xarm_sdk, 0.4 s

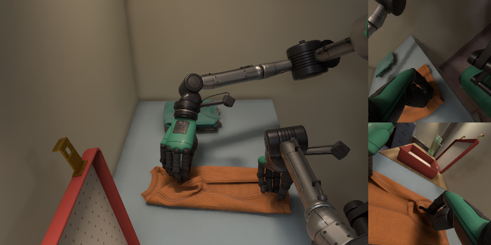R 525 -179 34, 2 21 -98, 29 93 20, 0, tips 14 46 121, 17 58 126, 4 54 124, -13 50 122, -28 52 110. L 308 -104 26, 0 12 -99, 14 98 12, 0, tips 12 -46 122, 17 -56 126, 3 -56 126, -12 -49 122, -27 -51 110. Base. Camera 499 539 630, 3 -85 -53, -100 0 -5
right.set_servo_cartesian([525.0, -179.1, 34.0, 168.2, -2.7, 163.2])
right.set_gripper_position(0)
right.move_thumb(14.2, 46.1, 121.2)
right.move_index(17.0, 57.7, 125.8)
right.move_middle(4.1, 54.1, 124.0)
right.move_ring(-12.6, 50.1, 121.6)
right.move_little(-28.0, 52.4, 109.6)
left.set_servo_cartesian([308.0, -104.0, 26.2, 173.1, -0.7, 172.0])
left.set_gripper_position(0)
left.move_thumb(12.0, -45.7, 121.9)
left.move_index(17.1, -55.8, 125.6)
left.move_middle(3.5, -55.7, 125.8)
left.move_ring(-12.2, -48.7, 122.0)
left.move_little(-27.4, -50.8, 109.5)
base.move(0.0, 0.0, 0.0)

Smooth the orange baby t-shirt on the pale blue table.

right.set_servo_cartesian([524.6, -180.3, 32.1, 169.9, -2.7, 162.9])
right.set_gripper_position(4)
right.move_thumb(16.7, 54.1, 117.7)
right.move_index(20.0, 45.7, 121.3)
right.move_middle(4.1, 52.6, 123.0)
right.move_ring(-12.6, 54.1, 121.6)
right.move_little(-28.0, 55.4, 109.6)
left.set_servo_cartesian([308.0, -111.4, 24.1, 175.7, -0.6, 171.9])
left.move_thumb(17.0, -55.6, 117.4)
left.move_index(20.1, -44.8, 121.1)
left.move_middle(4.5, -50.7, 122.8)
left.move_ring(-12.2, -52.7, 122.0)
left.move_little(-27.4, -54.3, 109.5)
base.move(0.1, 0.1, 0.0)
